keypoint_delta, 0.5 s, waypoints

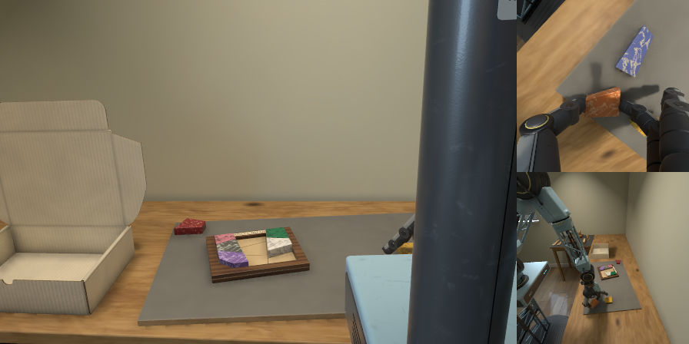R 336 484 815, -3 100 3, -66 -4 75, 53, tips 0 -40 176, 30 107 171, 0 37 178, -30 109 169. Base. Camera 544, -2 33 94, 100 5 0

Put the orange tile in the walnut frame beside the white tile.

R453475513477500503528501500t500514497i500502499m500479495r500488507 B500500500
